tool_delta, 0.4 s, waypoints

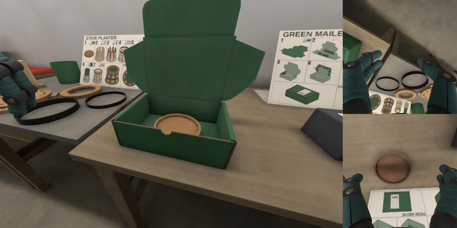R 651 131 232, -1 100 6, -96 -2 26, 126, tips 0 -87 138, 12 86 139, -12 86 139. L -273 73 145, -3 99 13, -97 0 -26, 75, tips 0 47 146, 12 -46 147, -12 -46 147. Base. Head -15 31. Camera 994, 0 52 86, 100 0 0

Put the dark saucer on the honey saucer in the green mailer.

R490481506502491501500t500500500i500499501m500500500 L500500500500500500499t500500500i500500500m500500500 B500500500 E501500
